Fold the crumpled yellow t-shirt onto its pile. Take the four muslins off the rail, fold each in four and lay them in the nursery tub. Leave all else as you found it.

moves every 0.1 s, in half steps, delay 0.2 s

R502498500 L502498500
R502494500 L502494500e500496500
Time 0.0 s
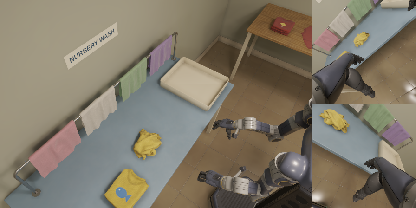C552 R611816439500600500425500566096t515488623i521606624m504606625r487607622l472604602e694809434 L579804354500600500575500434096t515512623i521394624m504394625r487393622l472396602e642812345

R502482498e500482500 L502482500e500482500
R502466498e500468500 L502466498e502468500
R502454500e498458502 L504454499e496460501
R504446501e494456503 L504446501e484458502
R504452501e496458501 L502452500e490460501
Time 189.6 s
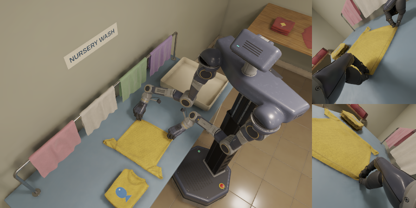C552 R474849486488598483447479418000t516536625i524548625m508549627r491540561l479539555e557786485 L531849450480598492590521538000t514464625i523451625m507450626r490460562l479461556e609786401

Rr499500497l500500498 Lr500499497l500500498
Rr499501498l500501498 Ll500499498
Rt501521492 L502500498r500499498l500499498
Rr500501499l500501499 Lr500499498
R502502498r500501499l500501499 Ll500499499
L502500500r500499499l500499499
Rr500501499l500501499 Ll500499499
Rr500501499 Lr499499499
Rr500501499
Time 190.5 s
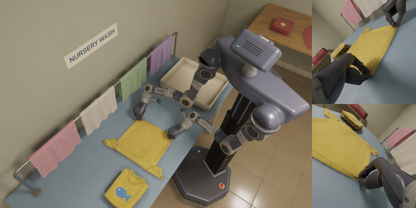C552 R474849486488598483447479418000t516536625i524548625m508549626r490542556l478542551e556786485 L531849450480598492590521538000t515464625i524452625m507449626r490457556l478458551e609786401

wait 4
L502502498
hold
hold
R501480496496502501500 L501478494497498504500
R499456494491502505500 L497456490497498510500
R497444492491502509500 L497446490496498512500
R499446490491502507500 L498448488494498511500
R497448490489502507500 L496448487494498511500
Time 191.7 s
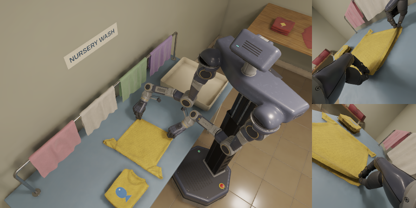C552 R473842485485596478447473420000t516536625i524548625m508549626r490543556l478542551e558787484 L530842448475596490588527539000t515464625i524452625m507449626r489457556l478458551e611786399

R493448489489502507500 L494450487494496511500
R492450487491502507500 L492450485494498511500
R494452485491502507500 L492452483497498510500
R494452485493502505500 L493452481497498508500e508502497
R492452483494502503500 L491452481497498506500
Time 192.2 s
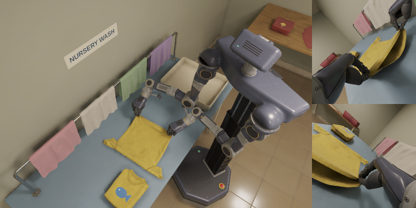C552 R471828481478593470447463424000t516536625i524548625m508549626r490543556l478542551e560787483 L527828444466593485584537539000t515464625i524452625m507449626r489457556l478458551e612787397

R491452481495500503500 L491454481497498506500
R489452480495500503500 L489456478497498506500
R487454480495502503500 L487456478497498504500
R487454478495502503500 L485454476497498504500
R487454476495502503500 L485454474497498506500
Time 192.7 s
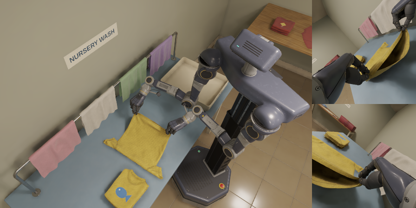C552 R467815476475591466447458426000t516536625i524548625m508549626r490543556l478542551e559787483 L523815438462591482582542540000t515464625i524452625m507449626r489457556l478458551e613787396

R487456476495502503500 L485456474497498506500
R485456474495500503500 L485456474497500506500
R483456473495500503500 L484456472497500506500
R484456472495502503500 L484458470497498506500
R484458470495502503500 L484458470499498506500
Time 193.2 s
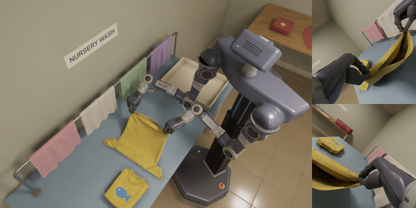C552 R463803469472589462448453429000t516536625i524548625m508549626r490543556l478542551e557786483 L518803431458588479579547539000t515464625i524452625m507449626r489457556l478458551e613787395

R482458469495502503500 L482460469499498506500
R484462472 L482464469497498504500
R490476483497500504500 L491476481497500504500
hold
hold
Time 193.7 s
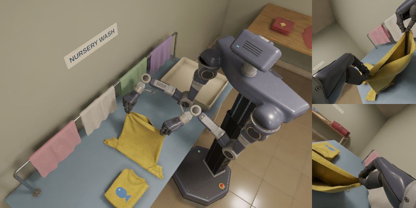C552 R458793462470587460448450431000t516536625i524548625m508549626r490543556l478542551e554786482 L513793423455586477577550540000t515464625i524452625m507450626r489457556l478458551e612787395

hold
hold
hold
B496498500
L502498498 B487493500
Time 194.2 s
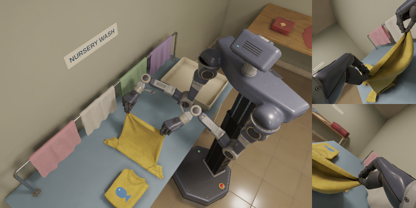C552 R458793462469586460448449431000t516536625i524548625m508549626r490543556l478542551e554786482 L513793424455586477577551539000t515464625i524452625m507450626r489457556l478458551e612787395

R506496501500500500500 L504498503500500500500 B475486500
B463480500
R509496511 B455475500
L507496507 B450472500
B450472500
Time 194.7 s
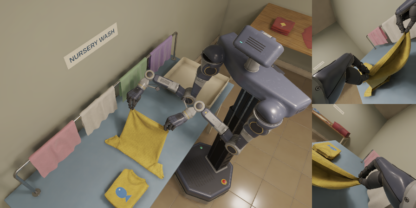C552 R468793476470586460448450431000t516536625i524548625m508549626r490543556l478542551e564786497 L523793438455586477577550539000t515464625i524452625m507449626r489457556l478458551e623787409

B453474500
B459478500
B468483501
B480489500
B492495500
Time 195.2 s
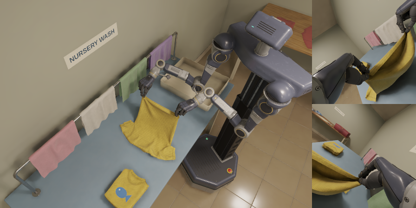C552 R484793500470586459448449431000t516536625i524548625m508549626r490543556l478542551e579786519 L539793461455586477577551539000t515464625i524452625m507449626r489457556l478458551e638787432

hold
hold
hold
L505498505500500500500
hold
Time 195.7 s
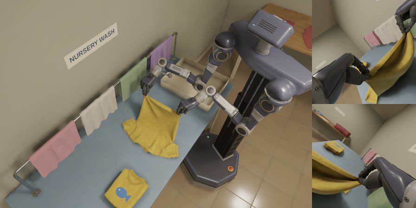C552 R484793500470587460448450431000t516536625i524548625m508549626r490543556l478542551e581786521 L539794461455586477577550540000t515464625i524452625m507449626r489457556l478458551e640787434

hold
hold
hold
hold
hold
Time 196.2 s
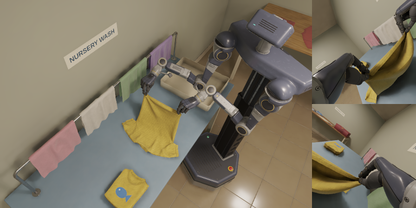C552 R485793501470586460448450431000t516536625i524548625m508549626r490543556l478542551e581786521 L540793463455586477577550540000t515464625i524452625m507449626r489457556l478458551e640787434

hold
hold
hold
R511518510 L509518509
R518540519498500502500 L518538519500500502500
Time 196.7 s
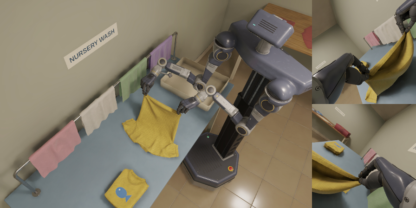C552 R485793501470586460448449431000t516536625i524548625m508549626r490543556l478542551e581786521 L540793463455586477577550540000t515464625i524452625m507449626r489457556l478458551e640787434

R521546525 L521546523497500504500
R521544525 L521546523
R521544523500500502500 L519546523500500502500
R519544523498500502500 L519544523500500502500
R519544523 L521544523
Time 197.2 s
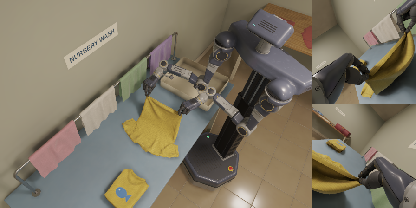C552 R489805507469585458449448432000t516536625i524548625m508549626r490543556l478542551e586787521 L545805469453585476576552539000t515464625i524452625m507449626r489457556l478458551e641788432

R521544523498500502500 L521544523500500502500
R521544525 L521544525
R521544525 L521544525498500502500
R521542525 L521544525
R521542525500500502500 L521542525500502500500
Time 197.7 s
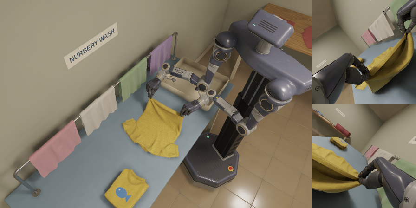C552 R494818514468584457449446433000t516536625i524548625m508549626r490543556l478542551e588787521 L550818475452584475575554538000t515464625i524452625m507449626r489457556l478458551e640787434

R521542525 L521542523
R521542525500500500500 L521544523500502502500
R521542525 L523542525
R520542527500500500500 L522542527
R520542527 L522542527500502500500
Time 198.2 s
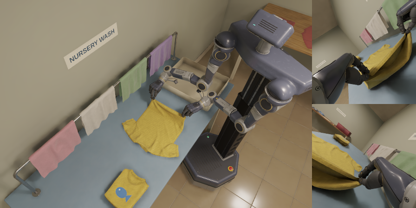C552 R499830521467584456450445433000t516536625i524548625m508549626r490543556l478542551e588787522 L555830482450583475574555537000t515464625i524452625m507449626r489457556l478458551e638787438

R520542527 L521542525
R522542527500500500500 L522542527500502500500
R522540527 L522542527
R520540527 L522542527500502500500
R521538525500500500500 L523538525
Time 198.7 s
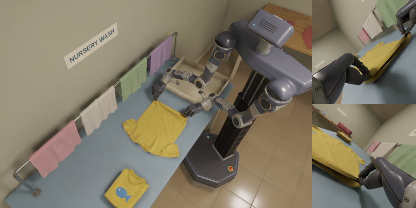C552 R505842529467583456450445434000t516536625i524548625m508549626r490543556l478542551e584786525 L560843490450583475575556536000t515464625i524452625m507449626r489457556l478458551e635784446

R514522516 L514524514
hold
hold
hold
hold
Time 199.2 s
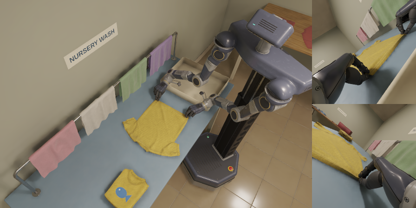C552 R507848533467583456450445434000t516536625i524548625m508549626r490543556l478542551e582785528 L563848494449583476575556535000t515464625i524452625m507449626r489457556l478458551e634782452

hold
Rt501520493 Li497508497
Rt501512495i498499499m498498497r500499502l500499501 Lt502487495i499501499m499502497r500500502l500501501
R502498500500500502500t500499498i501512502m499510499r500499503l501498505 Lt501501498i500489501m499490499r501502507l501501503
Rt500491499i500518501m500519500r500499506l501497506 Lt500510499i500483500m499484500r501502505l501502507
Rt500489500i501520500m499519500r500499505l501499507 Lt500512500i500481499m499484500r500501503l501501505
R502498498i499511498m499510500 Li500488500m500491501r500500502
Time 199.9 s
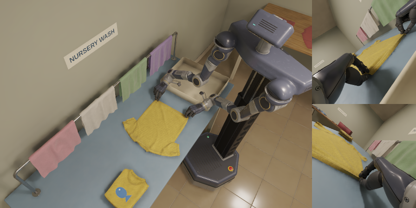C552 R507848533466583456450444434008t515534623i524556627m507558625r490541559l479539555e582785528 L563848494450583476575556535008t515465624i524444626m507440625r490459561l478460554e634782452

Rt500494501i500506499r500500502 Lm500497500l500500502
Rt500494501i500501500r500500502l500500501 Lr500500502
Rt500493501r500500502 Lt500504501i500501500r500500502l500500502
Rr500500502 Lt500505501r500500502
Rt500493502
Rt500492502r500499501 Lt500506501r500501501l501501500
hold
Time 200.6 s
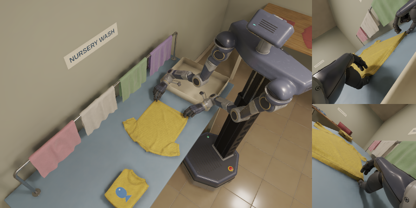C552 R507848533466583456450444434024t515528624i524568625m506568625r490541565l479539559e582785528 L563848494450583476575556535025t515472624i524432626m506432625r490459565l478460559e634782452

R506502503t500491502 L506500503
R514500516 L519498511t500507502
R523496525 L528494518
R521490523t499491501 L528490514
R514484514500500498500 L524484503502502500500t501505501
R502472498505502497500 L516472488503504496500t500501500
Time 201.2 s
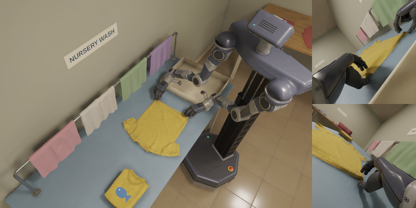C552 R510847537466583456450444434028t515525625i524568625m506568625r490540566l479539559e582785529 L567847496450583476575556535029t515476625i524432626m506432625r490460566l479461559e635782453

R492458483509502495500t500504499 L510460475503506490500t500497499
R486448472509504493500t500506499 L505448462506508489500t500496499
R482442467509504491500t500506499 L502442456505508491500t500497499
R483442465507506493500 L496444455503508490500
R484448470507508495500 L492448456503508492500
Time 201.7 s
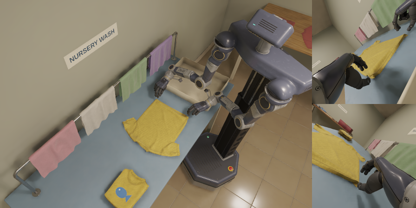C552 R508837534469587462446451432029t515523625i524568625m506568625r490540566l479539559e589787523 L570837491455587482581549533029t515476625i524432626m506432625r490460566l479461559e641787435

R484450470507510495500 L488450454503508492500
R485450466507510495500 L485450447503508492500
R487450464507510495500 L480450441503506492500
R487450464505510495500 L477452436503506492500
R487452462505512493500 L473452432503508492500
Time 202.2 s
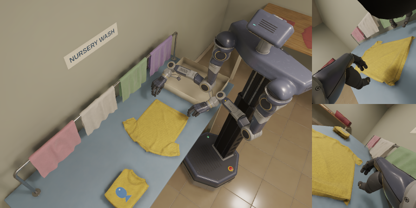C552 R503823525473592471437460433027t515525624i524568625m506568625r490540566l479539559e596788519 L566823478462592488587540528028t515475624i524432626m506432625r490460566l479461559e649788421

R487452460507510493500 L469452429501508492500
R487452460507510495500 L464454426501508492500
R489458464506510497500 L465458431503506494500
R495476479 L479474459
R501492494500502500500 L496492487500502500500
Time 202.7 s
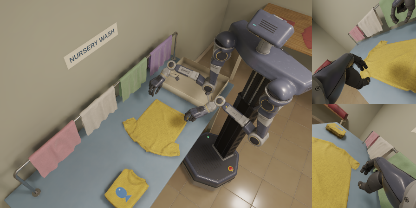C552 R499810515476595479428468438027t515525624i524568625m506568625r490540566l479539559e598788519 L557810458469595492592532522028t515475624i524432626m506432625r490460566l479461559e656787416

R502498500
hold
hold
hold
R502500500 L502500500
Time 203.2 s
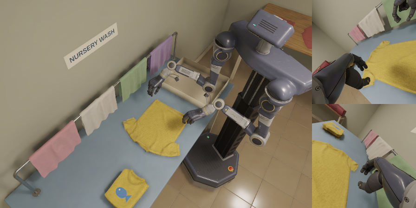C552 R499808513476595480427469439027t515525624i524568625m506568625r490540566l479539559e598788519 L556808455469595493593531521028t515475624i524432626m506432625r490460566l479461559e656787416

R504500501
hold
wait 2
B500500499
B501502495
B503507487
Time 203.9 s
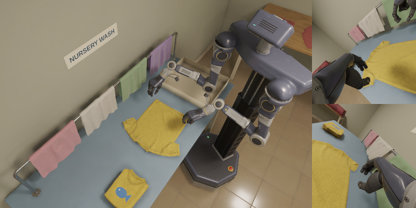C552 R499808513476595480427469439027t515525624i524568625m506568625r490540566l479539559e598788519 L556808455469595493593531521028t515475624i524432626m506432625r490460566l479461559e656787416

B505512477
B507515468
B509519460
B511523453
L502500500 B513526445
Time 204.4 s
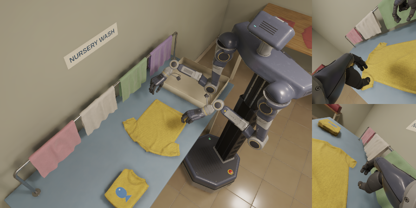C552 R503808520474595483422469446027t515525624i524568625m506568625r490540566l479539559e602788515 L554808456469595496594531512028t515475624i524432626m506432625r490460566l479461559e650787408

B515529439
B516532434
B517534429
B518535425
B519536423
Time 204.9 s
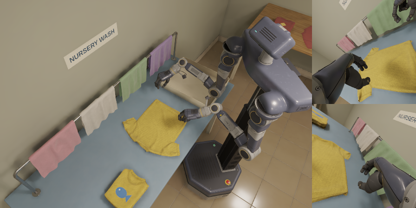C552 R515808534471595489411469467027t515525624i524568625m506568625r490540566l479539559e610788505 L549808460469595504594531489028t515475624i524432626m506432625r490460566l479461559e630787389

B520537421
R500500500 B520538420
B519537421
B519536423
B518535425
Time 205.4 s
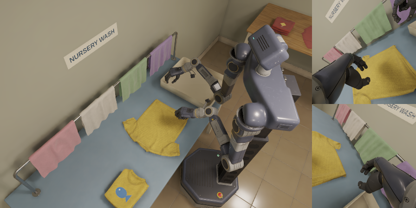C552 R534808546469595499405469495027t515525624i524568625m506568625r490540566l479539559e616788491 L544808465472595513587531461028t515475624i524432626m506432625r490460566l479461559e601787374

B517534429
B516532433
B515529439
B513526445
B511523452
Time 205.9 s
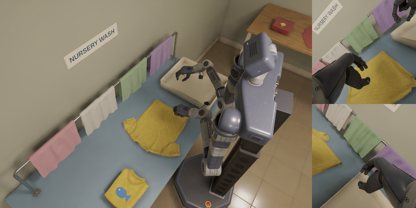C552 R554808552470595507407469521027t515525624i524568625m506568625r490540566l479539559e618788477 L542808471476595520573531439028t515475624i524432626m506432625r490460566l479461559e572787368

B509519460
B507515468
B505511476
B503507485
hold
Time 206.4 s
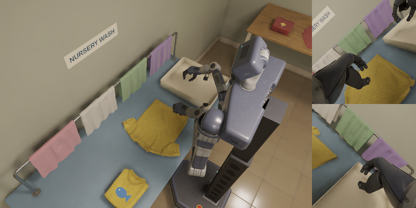C552 R565808553471595511411469534027t515525624i524568625m506568625r490540566l479539559e618788469 L541808475479595524564531429028t515475624i524432626m506432625r490460566l479461559e556787368

hold
hold
hold
hold
hold
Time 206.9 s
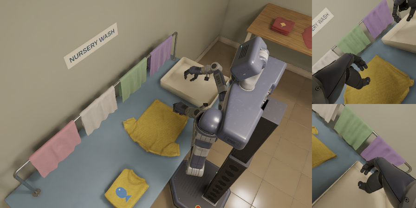C552 R566808553471595512412469535027t515525624i524568625m506568625r490540566l479539559e618788468 L542808475479595524563531429028t515475624i524432626m506432625r490460566l479461559e555787368

R500502498 L500504498
R502516498e500518500 L502516498e500518500
R502532498e500536500 L503532496e500536500
R501542496e500544500 L501542496e500544500
R500540498e500542500 L500540498e500542500
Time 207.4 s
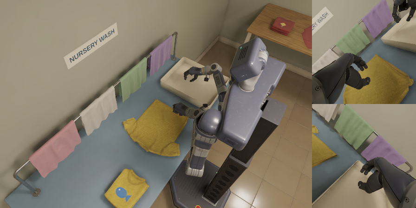C552 R566813553471595512412469535027t515525624i524568625m506568625r490540566l479539559e618792468 L542813475479595524563531429028t515475624i524432626m506432625r490460566l479461559e555791368

R500532498e500536502 L500532498e500536502
R500514498e500522502 L500516498e500522502
hold
hold
hold
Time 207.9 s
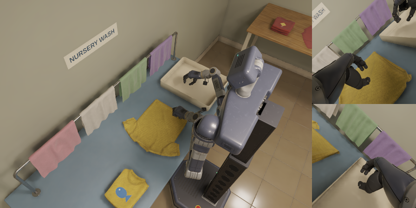C552 R566819553471595512412469535027t515525624i524568625m506568625r490540566l479539559e618800469 L542819475480595524563531429028t515475624i524432626m506432625r490460566l479461559e555798368

hold
R476500483499502496500t500494500i500506500m500506500 L464500485496498497500t500506500i500494500m500494500
R452502469497504492500 L427502472495494495500
R442502466495504489500i500505500 L414502468495492493500
R442502466495504489500 L413502472495492493500
R444502468495504491500 L416504478493494493500
